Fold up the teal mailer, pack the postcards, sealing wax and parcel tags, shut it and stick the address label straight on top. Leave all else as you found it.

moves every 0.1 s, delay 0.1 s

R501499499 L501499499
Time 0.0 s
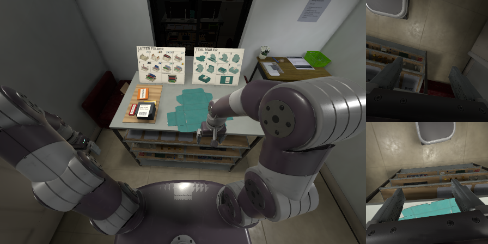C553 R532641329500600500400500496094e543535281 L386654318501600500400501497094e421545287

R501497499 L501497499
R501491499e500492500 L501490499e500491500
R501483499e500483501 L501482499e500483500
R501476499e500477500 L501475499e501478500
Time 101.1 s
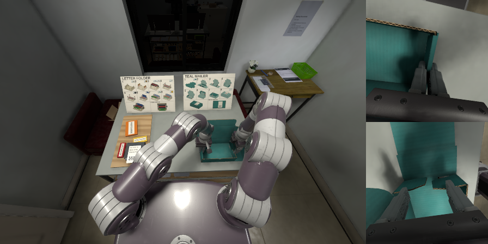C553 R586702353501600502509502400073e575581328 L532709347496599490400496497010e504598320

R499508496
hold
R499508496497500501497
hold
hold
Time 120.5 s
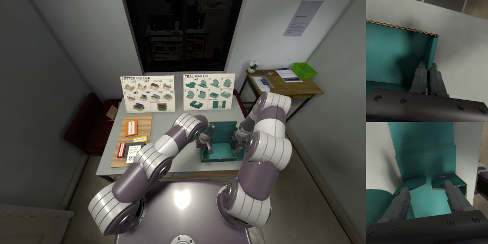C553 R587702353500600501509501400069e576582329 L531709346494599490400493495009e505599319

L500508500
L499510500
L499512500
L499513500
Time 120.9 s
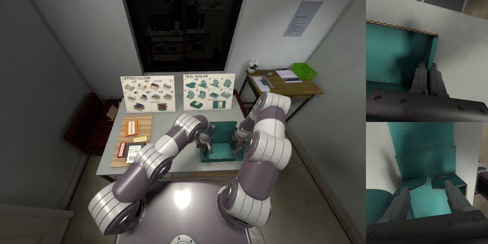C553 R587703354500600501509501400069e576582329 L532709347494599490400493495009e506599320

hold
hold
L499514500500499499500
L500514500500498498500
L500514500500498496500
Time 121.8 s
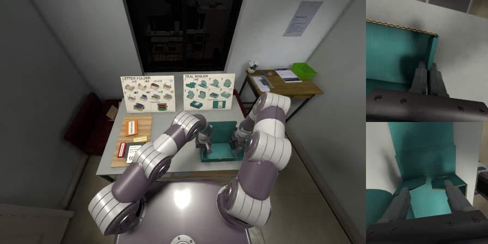C553 R587702354500600501509501400069e576582330 L532709347500600491400499495010e504597321

hold
L500515500499497496504
L501515500499497494500
L501515500499497493500
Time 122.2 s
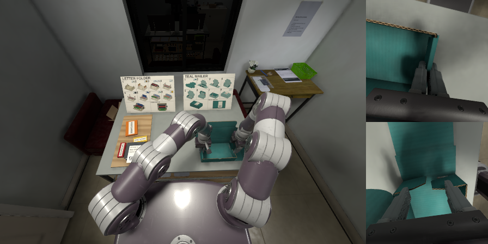C553 R587702354500600501509501400069e576582330 L532709347502600491400501494010e504597321

L502515500500498493500
L502515500500498494490
L503515500500498495500
hold
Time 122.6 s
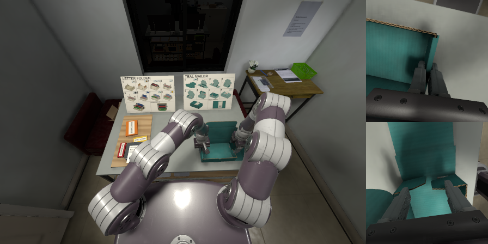C553 R587702354500600501509500400069e576582330 L533709347509599491401509494012e502596322

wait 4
L502513500
L502511500499498498500
L502505500499498500500
L501500500499498502509
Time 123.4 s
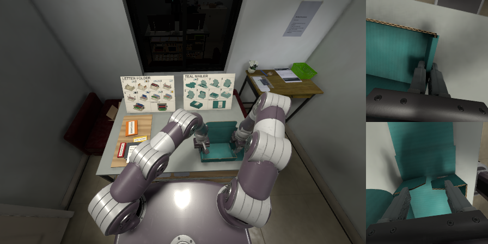C553 R587702354500600500509500400069e576582329 L532709347510599491401510494012e502595322

L500497499498499506500
L499494499499500510510
L498495500499500509503
L498497500500500506500
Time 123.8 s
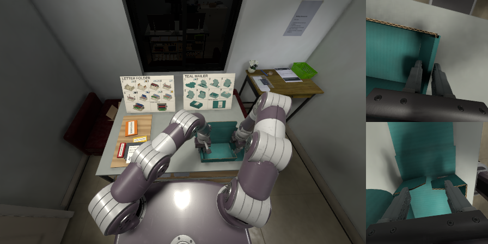C553 R586702353500600500509500400069e576581328 L532708346501599490400500493023e503596320

hold
L499499500500500501500
hold
L499500500500500500484
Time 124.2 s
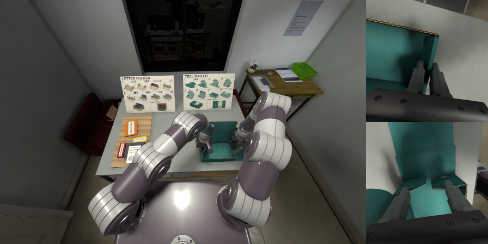C553 R586702353500600500509500400069e575581328 L531707346496599490400495493016e504597319

hold
hold
hold
hold
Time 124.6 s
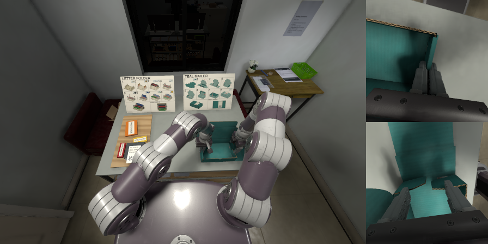C553 R587702353500600500509500400069e575582328 L532707346496599490400496494008e504597319

hold
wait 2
L499501500
L499502499
L499504499
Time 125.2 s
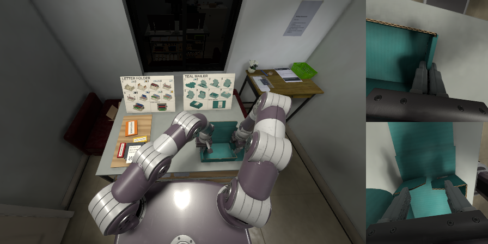C553 R587702353500600500509500400069e575582328 L532707346496599490400496494008e504597319

L500505500
L500506500500499502500
L500508500
L500510500
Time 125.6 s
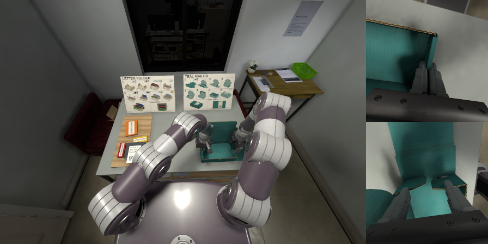C553 R587703353500600501509501400069e576582329 L532708346497599490400496494008e505597320

L501513500
L501514500
L501515500
hold
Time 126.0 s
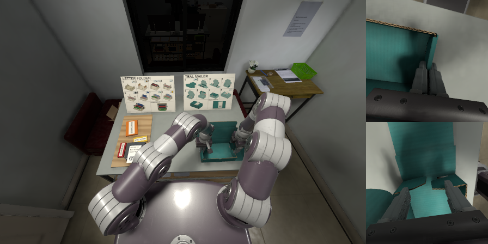C553 R587703354501600501509501400069e576582330 L532708347497599490400496495008e505598321

hold
L501515500500499502505
hold
L501515500
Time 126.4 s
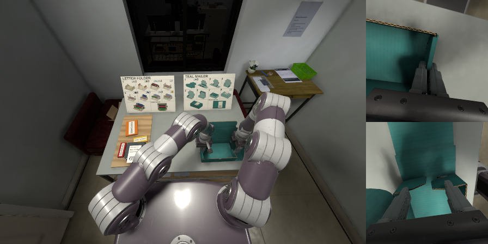C553 R587702354501600501509501400069e576582330 L532709347496599490400496494010e505598321

L501514500
hold
hold
hold
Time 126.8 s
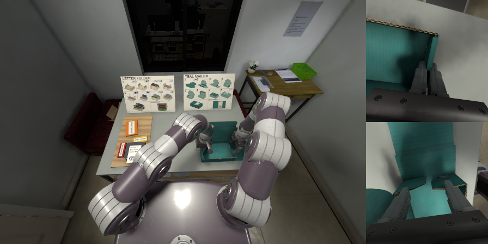C553 R587702354500600501509501400069e576582329 L532709347496599490400495494010e506599320

hold
L501513500500499498500
L502514500500499495500
L502514499499498493500
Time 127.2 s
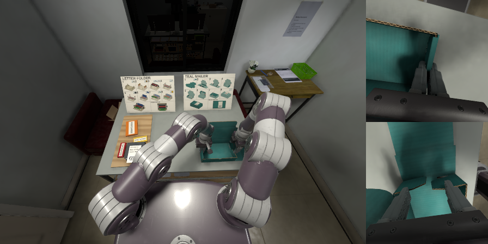C553 R587702354500600501509501400069e576582329 L532709347498600490400497494010e505599320

L502515500499498492500
L503515499500498492500
L503516500500498493500
L503515500500498495500
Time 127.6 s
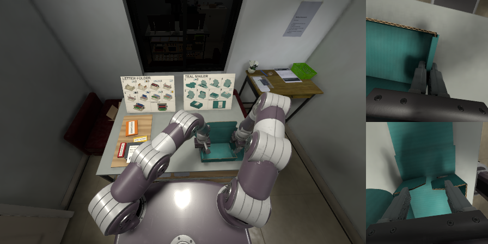C553 R587702354500600500509500400069e576582329 L533709347507599491400506494011e503596322

L503515500499498497490
hold
hold
hold
hold
